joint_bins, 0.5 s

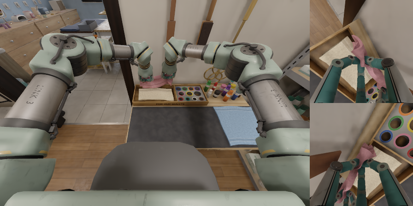R joints 99 14 -106 66 -119 79 33, 699 -84 131, 40 0 -91, -91 0 -40, 2, tips 0 -12 146, 6 4 144, -7 4 144. L joints 104 10 -116 69 -110 71 42, 685 55 119, 41 0 -91, 91 1 41, 4, tips 0 12 143, 8 -5 142, -6 -5 142. Torso joints 268. Base. Head 0 49. Camera 106 0 540, 66 0 -75, 0 -100 0

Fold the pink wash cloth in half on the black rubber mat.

124 134 126 146 116 122 148 53 128 128 128 128 128 128 128 128 128 126 132 125 146 114 121 151 29 128 128 128 128 128 128 128 128 128 128 128 128 128 128 128
